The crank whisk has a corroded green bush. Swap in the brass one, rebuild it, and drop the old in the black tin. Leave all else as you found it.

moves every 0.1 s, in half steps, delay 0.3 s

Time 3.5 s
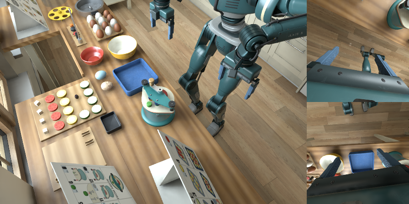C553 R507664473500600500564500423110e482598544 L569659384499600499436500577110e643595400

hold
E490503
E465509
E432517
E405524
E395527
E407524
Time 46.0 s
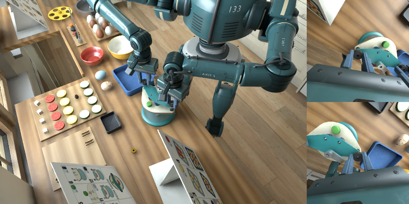C553 R488681411500600500402500519027e438605463 L514681381500600500416500554026e588624367

R500500500500606500500 L498502501500606500500
R500500500500616500500e503492500 L498500501500616500500
R497500500500616500500 L497500500500616500500
R500500500500614500500 L500500500500616500500e500498500
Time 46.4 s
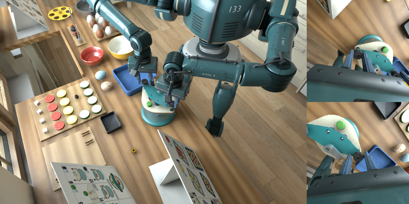C553 R488681411500600500402500518037e438605463 L514681381500600500416500554025e588624367

R500500500500616500500 L502500499501616502500
R500500500500614500500e503488500 L502500499501614502500
R500500500500616500500 L500500500500616500500
R500500500500602500487 L500500500500602500487
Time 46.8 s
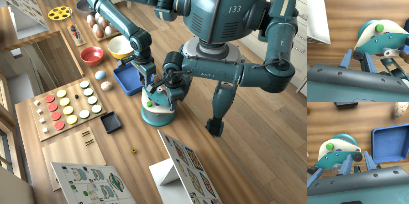C553 R488681411500600500447501585037e438604464 L514681381500600500484500599036e588625367

R500500500500524500500e498500501 L500500500500524500500e498496501
R500500500500438500500 L499500498500438500500
R500500500500392500500e498504501 L500500500499392498500
R500500500500384500500 L500500500499384498500
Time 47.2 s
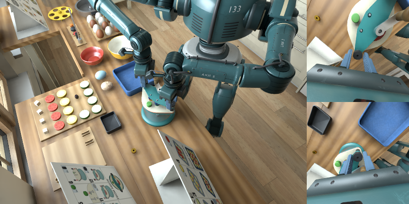C553 R488681411500600500514500599031e439602463 L514681381500600500551500586033e588626367

R500500500500384500500 L500500500500384500500e500496500
R500500500500386500500 L500500500500386500500
R500500500500384500500 L500500500500384500500
R500500500500384500500e498508501 L500500500500382500500e500494500
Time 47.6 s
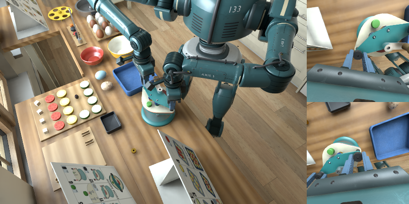C553 R488681411500600500447501585026e438603463 L514681381500600500483500599026e588625367

R500500500500384500500 L500500500499384498500
R500500500500398500510 L498500501499398498514
R498500501500476500500 L498500501500476500509
R498500501500560500500e504494499 L500500500500560500500
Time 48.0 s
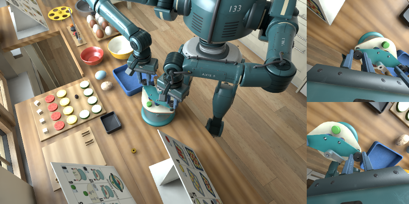C553 R488681411501600500402501518026e438605463 L514681381499600500415499553026e588624367

R501500502500606500500 L503500500500608500500
R502498499500616500500 L500498500500618500500e500500500
R500500500500616500500 L500500500500614500500
R500500500500616500500e506488498 L500500500500614500500
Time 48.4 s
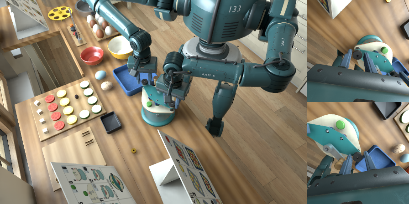C553 R488681411501600500402501518036e437606464 L514681381500600500416500554035e588624367

R500500500500616500500 L500500500500618500500e500500500
R500498500500616500500 L500498500500618500500
R500500500500616500500 L500500500500616500500
R500502500500602500488 L500502500500600500488
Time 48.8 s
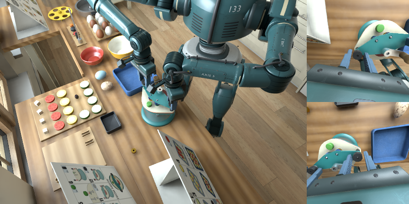C553 R488681411501600500439501579036e438604463 L514681381500600500473500596035e588625367

R500500500500524500500 L500500500500522500500e503496500
R500500500500438500500e502500499 L500500500500438500500
R500498500500392500500 L500500500500394500500
R500498500500382500500 L500500500500384500500
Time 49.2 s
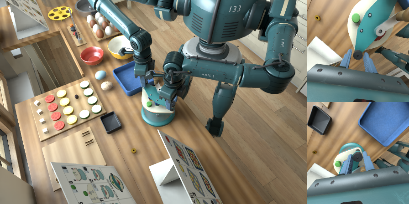C553 R488681411500600499518500598028e438602463 L514681381500600500554500584031e588626367

R500498500500384500500 L500498500500384500500
R500498500500384500500e500504500 L500498500500382500500e500496500
R501498502500384500500 L500498500500384500500
R501498502500384500500 L500498500500384500500
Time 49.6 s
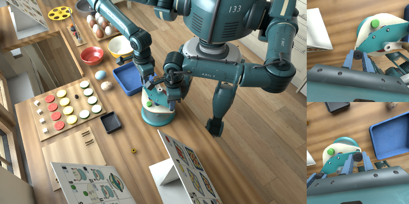C553 R488681411500600500456501590027e438603463 L514681381500600500494500600025e588625367

R501498502500384500500e497506500 L500498500500384500500e500494503
R500498500500400500515 L498498501500398500510
R498498501500474500509 L498498501500474500500
R498500501500560500500e503494500 L500500500500562500500
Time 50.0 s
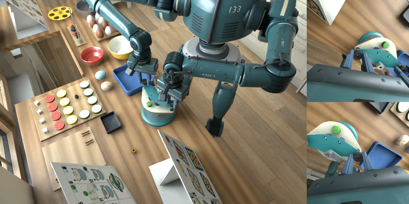C553 R488681411501600500402501518027e438605464 L514681381500600500416499554025e588624367

R500502500500606500500 L500502500500606500500
R502500499500616500500 L501500502500616500500e500498500
R500500500500618500500 L501500502500618500500
R500500500500616500500e505492496 L500500500500616500500
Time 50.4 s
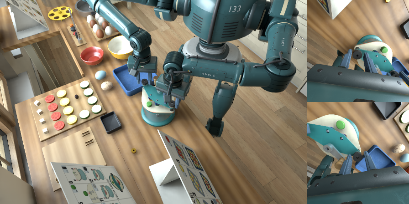C553 R488681411501600500400501507036e437605464 L514680381499600500411499545035e588624367

R500500500500616500500 L500502500500614500500
R500500500500616500500e506488498 L500500500500616500500
R500500503500616500500 L500500500500616500500
R500500500500602500488 L500498500500602500488e500498500
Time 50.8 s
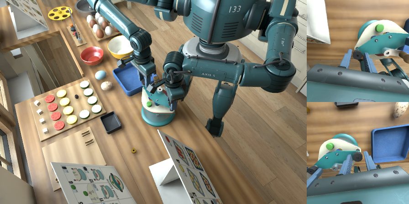C553 R488681411500600500447501585036e438604464 L514680381500600500484500599035e588624367

R500500500502524499500 L500500500500524500500
R500500500502438499500 L500500500500438500500
R500500500500392500500e498506501 L500500500500392500500e500496500
R500500500500384500500 L500500500500384500500
